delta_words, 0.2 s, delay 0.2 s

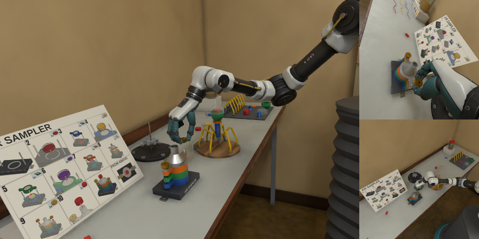R -8 313 848, 0 100 0, -89 0 -45, 19, tips 14 30 124, 23 64 125, 6 66 125, -10 43 56, -22 42 51. Base. Camera 461, -2 28 96, 100 7 0

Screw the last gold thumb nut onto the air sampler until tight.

R right 1 down 11 tipaway 0 close 15t501513496i499495498m500492497r500500500l500500500 B500500500
